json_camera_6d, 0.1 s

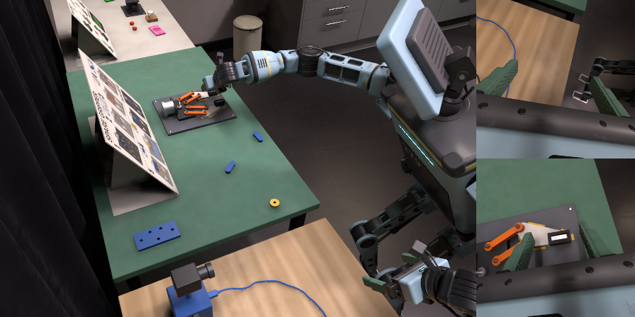R -103 -292 1532, -31 3 95, 91 -29 31, 69. L 340 252 860, -35 7 93, 87 -33 35, 110. Base. Camera 938, 1 -71 -70
{"right": {"position": [-0.103, -0.292, 1.532], "rotation": [-0.282, -0.957, -0.065, 0.907, -0.288, 0.308], "gripper": 0.069}, "left": {"position": [0.340, 0.252, 0.860], "rotation": [-0.336, -0.940, -0.055, 0.875, -0.333, 0.352], "gripper": 0.110}, "base": [0.000, 0.000, 0.000]}

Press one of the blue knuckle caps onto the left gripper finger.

{"right": {"position": [-0.097, -0.273, 1.499], "rotation": [-0.401, -0.909, -0.117, 0.804, -0.410, 0.430], "gripper": 0.069}, "left": {"position": [0.340, 0.252, 0.860], "rotation": [-0.336, -0.940, -0.055, 0.875, -0.333, 0.352], "gripper": 0.110}, "base": [0.000, 0.000, 0.000]}
